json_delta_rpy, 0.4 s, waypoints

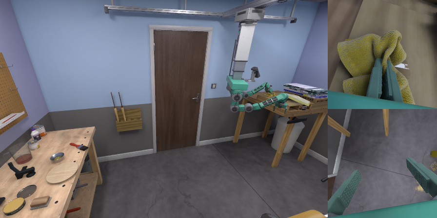R 541 -206 1240, 22 33 -92, 84 -54 1, 104. L 702 544 1256, 61 32 -73, 47 -88 0, 5. Base. Camera -442 -2218 1989, -25 88 -40, 96 27 0

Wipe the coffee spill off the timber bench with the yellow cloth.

{"right": {"position": {"x": -1.2, "y": -0.8, "z": -0.4}, "rotation": {"roll": -0.1, "pitch": 0.0, "yaw": 0.0}}, "left": {"position": {"x": -15.3, "y": -48.0, "z": -9.0}, "rotation": {"roll": -0.6, "pitch": 1.3, "yaw": -0.1}, "grip": 0.00}, "base": {"forward": -0.2, "left": -0.2, "turn_left": 0.0}}
